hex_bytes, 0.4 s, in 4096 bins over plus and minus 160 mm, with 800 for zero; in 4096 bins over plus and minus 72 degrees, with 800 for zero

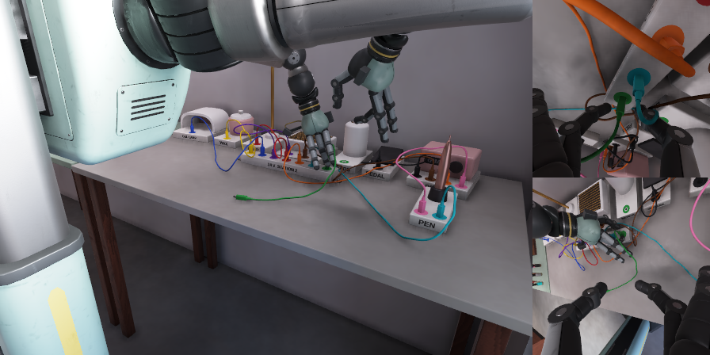R 185 158 760, -22 84 50, 74 48 -47, 40, tips 0 -30 145, 23 102 129, 0 28 147, -23 102 129. L 177 341 940, 34 92 -19, 19 13 97, 33, tips 0 29 145, 23 -102 129, 0 -22 147, -23 -102 129. Base. Camera 1180, 0 39 92, 100 1 0

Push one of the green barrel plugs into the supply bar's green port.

800800800800800800AF38008008008008008008008008008008008008658CC577800800800C4C8007DA807800800800800800800800800800800800800
